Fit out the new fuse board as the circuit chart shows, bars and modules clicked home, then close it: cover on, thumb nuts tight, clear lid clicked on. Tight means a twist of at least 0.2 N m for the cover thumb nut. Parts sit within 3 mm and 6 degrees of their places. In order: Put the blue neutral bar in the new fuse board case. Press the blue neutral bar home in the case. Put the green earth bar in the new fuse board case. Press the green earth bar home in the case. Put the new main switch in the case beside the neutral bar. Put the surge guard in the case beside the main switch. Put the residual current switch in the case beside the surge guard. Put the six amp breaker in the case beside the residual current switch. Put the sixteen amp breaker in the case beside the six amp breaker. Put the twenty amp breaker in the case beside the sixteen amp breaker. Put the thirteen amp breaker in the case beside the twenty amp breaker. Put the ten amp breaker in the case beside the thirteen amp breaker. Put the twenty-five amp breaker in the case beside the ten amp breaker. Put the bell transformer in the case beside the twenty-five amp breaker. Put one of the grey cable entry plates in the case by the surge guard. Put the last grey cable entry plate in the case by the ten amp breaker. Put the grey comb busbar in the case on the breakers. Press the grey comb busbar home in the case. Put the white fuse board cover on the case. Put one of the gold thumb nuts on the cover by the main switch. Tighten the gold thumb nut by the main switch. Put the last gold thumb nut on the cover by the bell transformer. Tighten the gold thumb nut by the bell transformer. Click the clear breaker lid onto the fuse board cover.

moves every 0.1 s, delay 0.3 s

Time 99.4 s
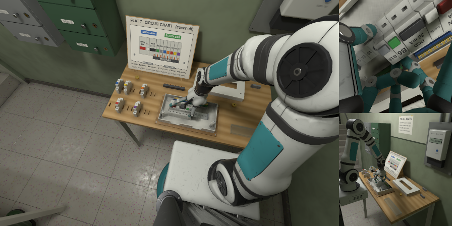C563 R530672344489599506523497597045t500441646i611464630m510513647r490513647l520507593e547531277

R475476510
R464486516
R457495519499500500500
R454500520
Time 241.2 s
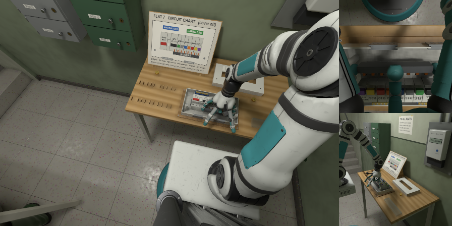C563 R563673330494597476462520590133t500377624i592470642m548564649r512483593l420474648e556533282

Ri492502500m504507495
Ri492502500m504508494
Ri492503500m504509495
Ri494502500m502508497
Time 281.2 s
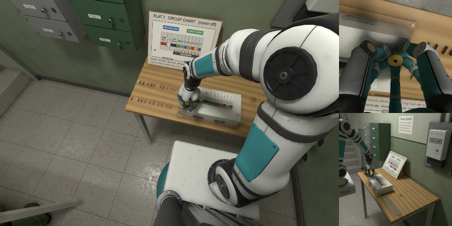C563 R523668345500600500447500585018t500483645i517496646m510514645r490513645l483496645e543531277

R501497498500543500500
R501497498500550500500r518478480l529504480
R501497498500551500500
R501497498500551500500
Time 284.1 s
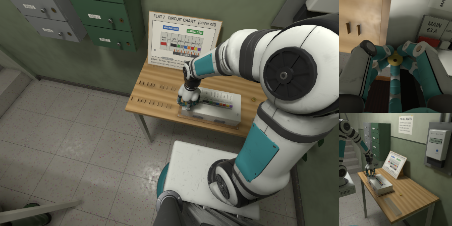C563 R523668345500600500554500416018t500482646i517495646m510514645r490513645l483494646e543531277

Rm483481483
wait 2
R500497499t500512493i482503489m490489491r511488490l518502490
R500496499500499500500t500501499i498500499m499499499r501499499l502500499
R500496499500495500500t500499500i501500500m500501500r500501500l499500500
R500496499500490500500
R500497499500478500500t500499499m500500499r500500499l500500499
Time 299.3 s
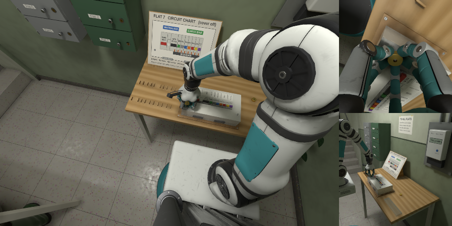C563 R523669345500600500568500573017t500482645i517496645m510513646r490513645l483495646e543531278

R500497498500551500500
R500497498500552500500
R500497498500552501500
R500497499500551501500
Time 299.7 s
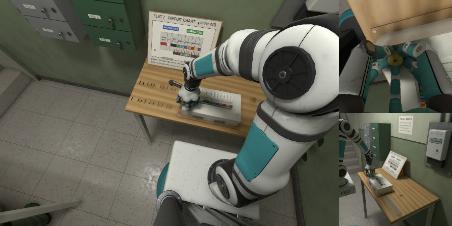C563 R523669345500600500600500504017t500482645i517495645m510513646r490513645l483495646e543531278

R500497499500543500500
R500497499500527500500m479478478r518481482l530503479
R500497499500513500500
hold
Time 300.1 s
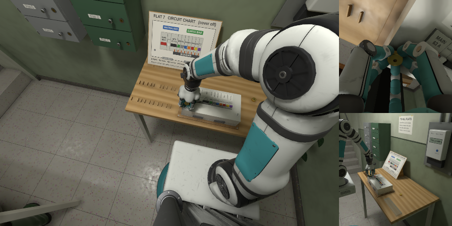C563 R523669345500600500574500432017t500482645i517495645m510513646r490513645l483495646e543531278

hold
Rt500516491i477505485m483481483r515484486l525504484
R500497499501498500500t500506497i490502496m493492495r506494496l510501495
R500498499501495500500t500499500i500500501m500500501r500501500l500499500
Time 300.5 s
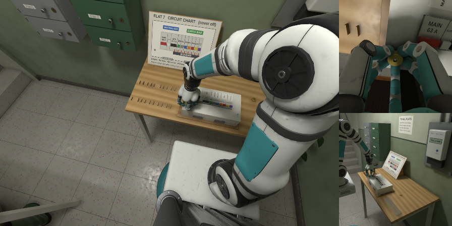C563 R523669345500600500554500416017t500482645i517495645m510513646r490513645l483495646e543532278

R500498499500490500500i501500500m500501500
R501498499500478500500t500499499m500500499r500501499l500500499
R501499499500465500500m500500498r500500499l500500499
R501499499500456500500t500498500i501498499m501501499r499502500l498500500
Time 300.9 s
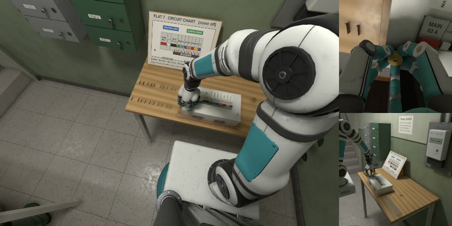C563 R523668345500600500556500417020t500481646i518495646m510514647r489514646l482495646e543531278

R501499499500451500500t500495500i504497499m504505499r498505500l494498500
R501499498500450500500t500493501i505496499m505506500r497506500
R501499498500449500500t500496501i504498501r497504501
R501499499500449500500m502502501l498499501
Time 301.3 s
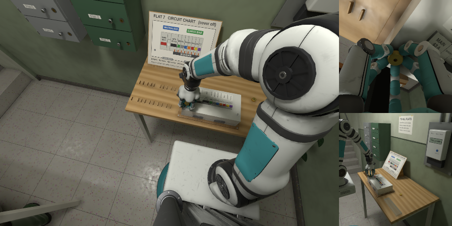C563 R523668345500600500588500453024t500479645i520495646m511516646r488516645l481494646e543531278

R501499499500449500500
R500500499500449500500
R500500499500449500500
R501499499500449500500
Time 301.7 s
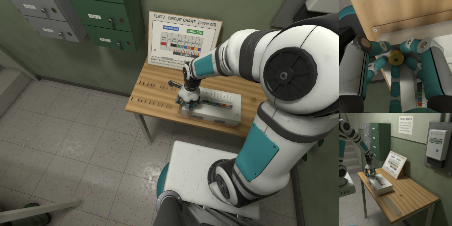C563 R523668345500600500596500528036t500474646i524492646m515521646r485521646l476492646e543531278

R501499499500449500500
R501499499500448500500
R501499499500448500500
R501499499500449500500
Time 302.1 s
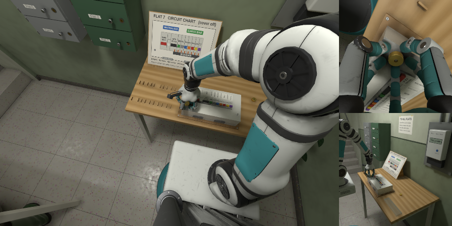C563 R523668345500600501549500587036t500474646i524492647m516521646r484521646l475492647e543531278

R501499499500449500500
R501499499500449499500
R501499499500449499500
R500499499500449500500
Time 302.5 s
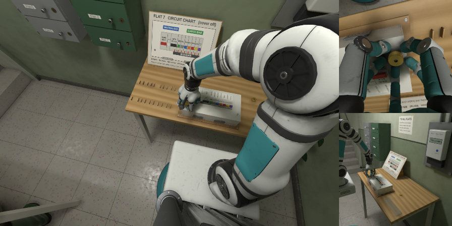C563 R523668345500600500473500596036t500474646i524492647m516521646r484521646l475492647e543531278

R500499499500449500500
R501499499500449500500
R501499499500449500500
R501499499500449500500
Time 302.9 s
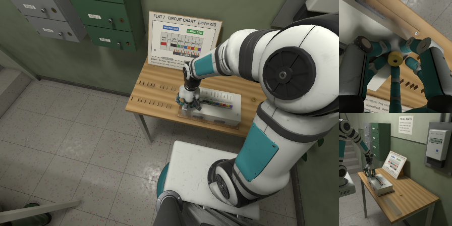C563 R523668345500600500413500549036t500474646i524492647m516521646r484521646l475492647e543531278

R501499499501449500500
R501499499501449500500
R501499499500449500500
R500499499500448500500
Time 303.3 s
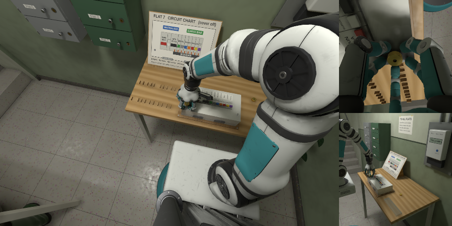C563 R523668345500600500403500474036t500474646i524492647m516521646r484521646l475492647e543531278

R500500499500448500500
R501499499500450500500
R501499499500465500500
R501499499500485500500
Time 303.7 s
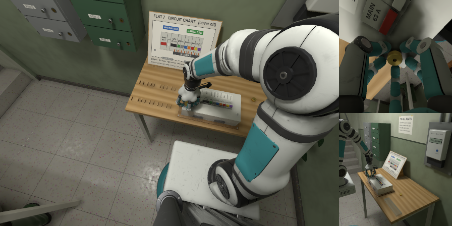C563 R523668345500600500450500413036t500474646i524492647m516521646r484521646l475492647e543531278

hold
hold
Rt500502500i498501500m499499500r501499500l503501500
R501499499500502500500t500505500i495501500m497496500r504496500l505502500
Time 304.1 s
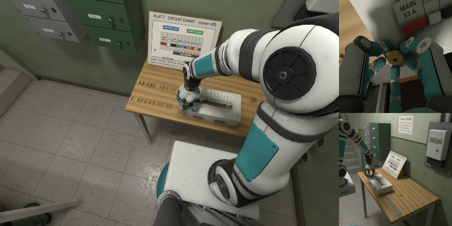C563 R523668345500600500499500400036t500474646i524492647m516521646r484521646l475492647e543531278

R501499499500504500500t500509500m495493500r505493500l505502500
R501499499500506500500t500504500i495501500m497496500r503496500l505502500
R500499499500516500500t500505500i495502500m497496500r503496500l506502500
R501499499500529500500t500504498i495502498m497496498r503496498l506502497
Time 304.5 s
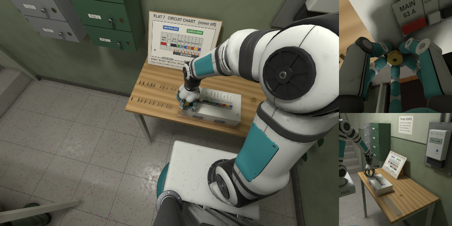C563 R523668345500600500497500400031t500477646i522493647m514519646r486519647l478493647e543531278

R501499499501540500500t500512494i485505491m491488491r509487491l516504490
R501500499501547500500t500518489i477507484m485481484r514481484l524506483
R501499498500551501500t500521487i474508481m483477481r517477481l528507480
R501498499500552501500t500521486i473508480m483477480r517477480l529507479
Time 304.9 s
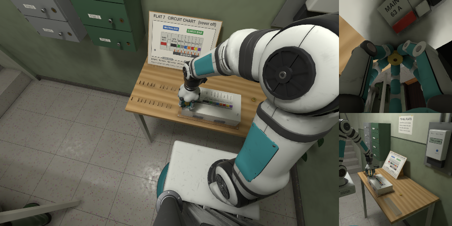C563 R523668345500600500466500406021t500481647i518494647m511515647r489515647l481495647e543531278

R501498499500551500500
R501498498500551500500
R501498498500551500500i473507481r518478480
R501498498500551500500
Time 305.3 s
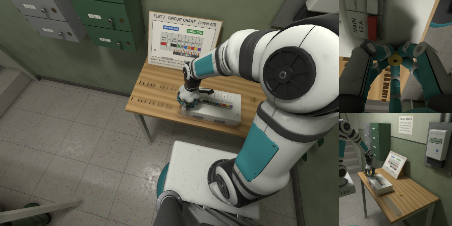C563 R523669345500600500410500456018t500483646i517496645m510513645r490513645l483496646e543531278

R501498498500552501500
R501498498500552501500
R501497498500551500500
R501497498499551500500
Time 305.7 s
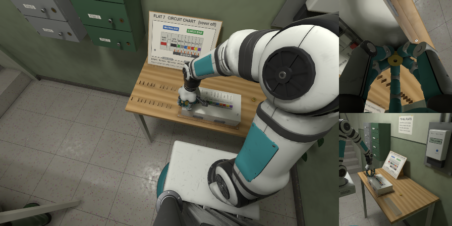C563 R523669345500600501405500532018t500483645i516496645m510513645r490513645l483496646e543531278

R501498498500551501500
R501497498500551501500i473506481m482478480l529505479
R501497498500552500500
R501498498500552500500
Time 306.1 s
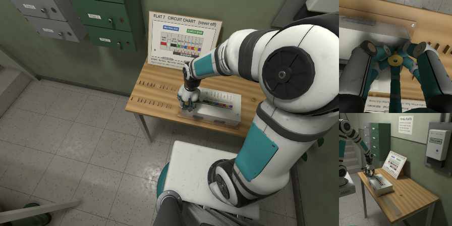C563 R523669345500600500455500589018t500483645i517496645m511513645r490513645l483496646e543531278

R501497498500551500500
R501497498500551501500
R501497498500551501500
R501497498500551500500i472505481
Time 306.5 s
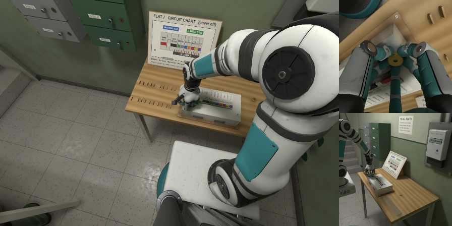C563 R523669345500600500531500595018t500483645i517496645m511514645r490513645l483495645e543531278

R500497498500552500500
R500497498500552500500
R501497498500550500500
R500497498500544500500
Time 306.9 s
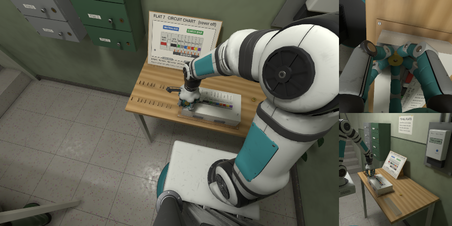C563 R523669345500600500589500546018t500483645i517495645m511514645r490513645l483495645e543531278

R500497498500538500500
R501497499500535500500i472505480m481479480r518479481
R501497499500534500500
R500497499501534500500t500519488i474505483m482481483r516481483l527505482
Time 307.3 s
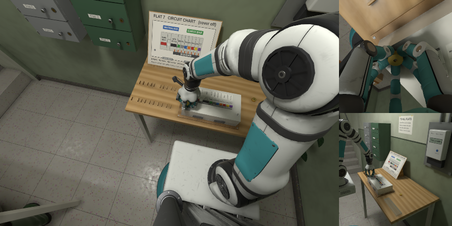C563 R523669345500600500597500477018t500483645i517495645m511513645r491513645l483495645e543532278

R500497499501534500500t500515492i480503488m485487488r512485489l521503488
R501497499500527501500m484487488
R501497499500518501500
R501497499500510500500l521503487
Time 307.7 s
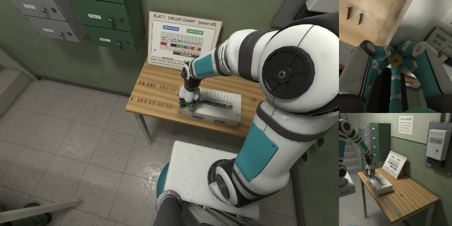C563 R523669345500600500573500431018t500483645i517494645m511513645r491514645l483495645e543531278

hold
hold
Rt500517490i479504487m484485487r513484487l523504486
Rt500519488i476505484m483482484r515482484l526505483
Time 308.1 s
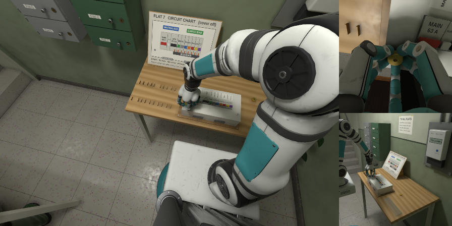C563 R523669345500600500554500416018t500482646i517494646m511514645r490513645l483494646e543531278

Rt500521487i473506482m481480482r516479482l528506480
R501496499t500522486i472506480m481479480r517478481l529507479
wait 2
R501499499
hold
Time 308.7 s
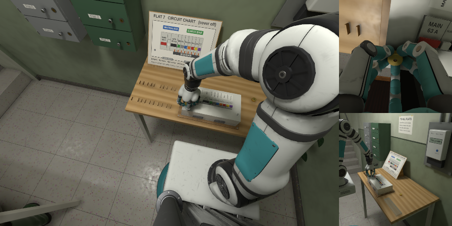C563 R523669345500600500554500416018t500482646i516494645m510513645r490513645l483494646e543531278

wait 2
R501497499t500515492i481504489m487486489r512485489l520504488
R501496499500499500500t500504498i495501498m497496498r503496498l505501498
R501496499500495500500t500499500i501500500m500501500r500501500l499500500
R501497499500490500500
R500497499500479500500t500500499m500500499r500501499l500500499
R500498499500466500500t500500499i500499499m501500499l500500499
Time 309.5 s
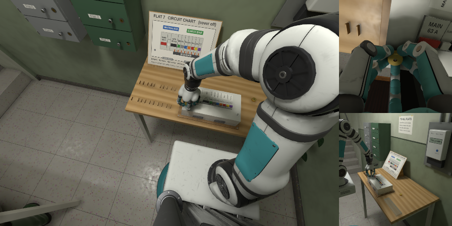C563 R523668345500600500556500417020t500481646i517495646m511514646r490514646l482494646e543531278

R501499499501457500500t500497499i502498499m502503499r499502499l497499499
R501499499501453500500t500494500i505497499m504505500r497505500l495498500
R501499498500452500500t500493500i505498500m504506501r496506500
R501499498500451500500t500496501i504499501m502504502r497504501
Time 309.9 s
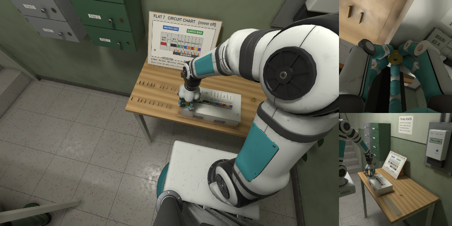C563 R523668345500600500583500445023t500480646i519494646m512515645r488516646l481494646e543531278

R501499499500451500500t500499501l498499501
R501499499500451500500i501500501
R501500499500451500500
R501500499500451500500
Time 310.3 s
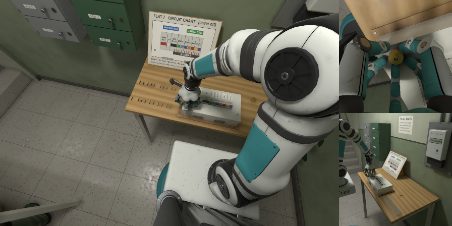C563 R523668345500600501599500516036t500473646i524492646m515521646r485521646l476492646e543531277

R500499499500451500500
R500499499500451500500
R501499499500452500500
R501499499500452500500
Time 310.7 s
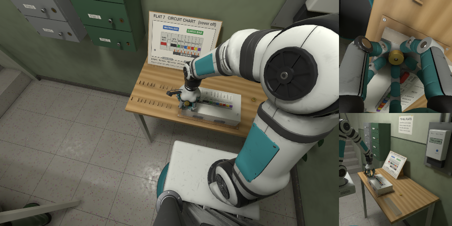C563 R523668345500600500562500579036t500474647i525492646m515521647r485521646l476492647e543531278

R501499499501451500500
R501499499501451500500
R501499499500451500500
R501499499500454500500
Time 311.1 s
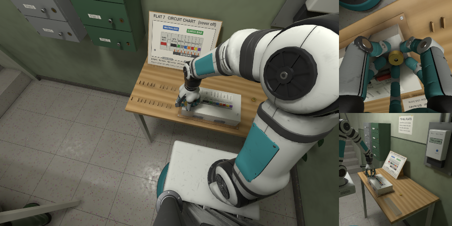C563 R523668345500600500493500600036t500474647i525492646m515521647r485521646l476492647e543531278

R501499499500472500500
R500499499500490499500
hold
hold
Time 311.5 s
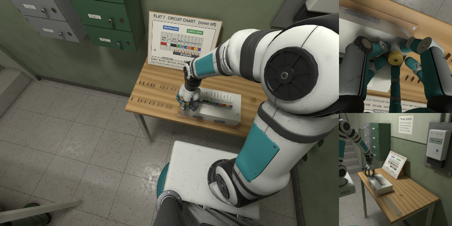C563 R523668345499600500431500572036t500474647i525492646m515521647r485521646l476492647e543531278

hold
hold
R501500499
R501501499
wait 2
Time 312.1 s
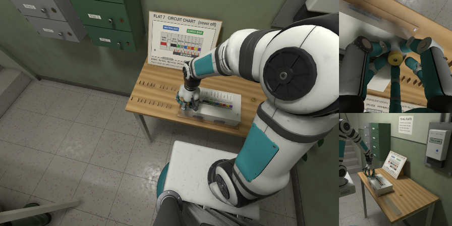C563 R523668345500600500428500570036t500474647i525492646m515521647r485521646l476492647e543531278

hold
R501499499500501501500t500504500i497501500m498497500r502498500l503501500
R501499499500502501500t500505500i494502500m497496500r504495500l505502500
R501499499500503500500t500505500i494502500m497496500r506493500
R500499499500506500500t500505500m497495500r503497500l505502500
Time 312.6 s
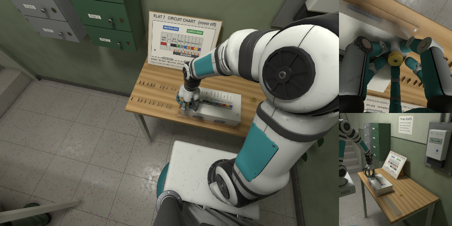C563 R523668345500600500428500570036t500474647i525492646m515521647r485521646l476492647e543531278

R500499499500517500500t500505500i495502500m497495500r503496500l505502500
R501499499500527500500t500501499i499500499m499499499r501498499l501500499
R501499499500532500500t500506496i490503494m494492494r506491494l510503494
R501500499500534500500t500514492i481506488m487484487r512482487l521505487
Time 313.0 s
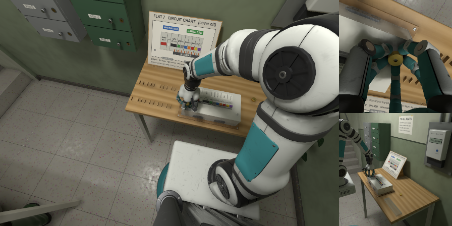C563 R523668345500600500433500574025t500480647i519494647m512517647r488516647l480494647e543531278

R501499499500534500500t500515491i481507487m486483486r513481486l520506487
R501498499501534500500t500514492i482507488m485484487l519506488
R501498499501534500500
R501498499500534500500r511481487l518506489
